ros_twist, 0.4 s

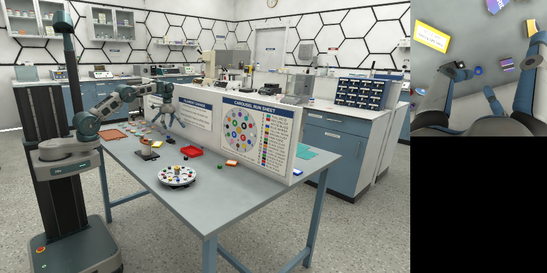R 76 668 938, -1 -1 -100, -44 90 -1, 35, tips 0 -27 158, 124 0 138, 0 27 158, -124 0 138. Base. Camera 1441 -123 1407, -73 60 -33, 63 78 2

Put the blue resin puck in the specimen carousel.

twist: {linear: {x: -0.002, y: 0.000, z: -0.009}, angular: {x: 0.00, y: 0.00, z: 0.00}}
gripper: {position: 0.035}
thumb: {thumb_x: 0.000, thumb_y: 0.000, thumb_z: 0.000}
index: {index_x: 0.000, index_y: 0.000, index_z: 0.000}
middle: {middle_x: 0.000, middle_y: 0.000, middle_z: 0.000}
ring: {ring_x: 0.000, ring_y: 0.000, ring_z: 0.000}
cmd_vel: {linear: {x: 0.000, y: 0.000}, angular: {z: 0.000}}
